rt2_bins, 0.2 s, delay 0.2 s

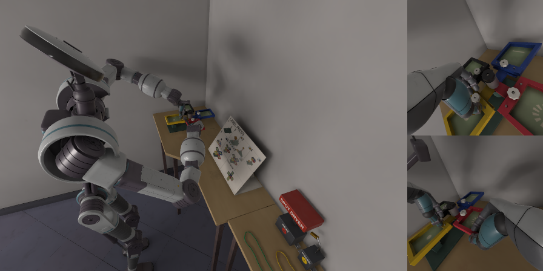R 592 364 93, -25 70 -67, 94 33 0, 1, tips 23 42 153, 26 70 155, 9 56 78. L 568 532 115, 1 -1 -100, -42 -91 0, 33, tips 21 -32 153, 34 -85 154, 9 -85 154. Base. Camera 200 -827 1019, 30 72 -62, 93 -36 3

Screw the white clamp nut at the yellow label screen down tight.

0 128 128 128 128 128 128 255 128 128 128 128 128 128 128 128 128 129 128 128 127 127 131 184 128 128 128 128 128 128 128 128 128 128 128 128
